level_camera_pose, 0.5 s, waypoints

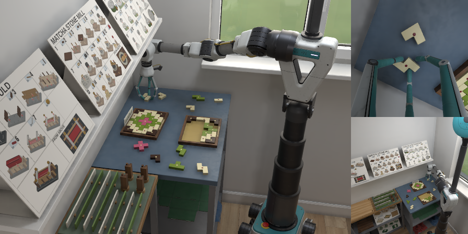R -161 1304 2190, 0 100 0, -13 0 -99, 40, tips 0 -27 200, 23 13 200, -23 13 200. Base. Camera 2198, 0 55 83, 100 0 0
R460826797500600500487500401040t500500500i500500500m500500500 B500500500

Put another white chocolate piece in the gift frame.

R460826797500600500487500401012t500509500i492495499m509495499
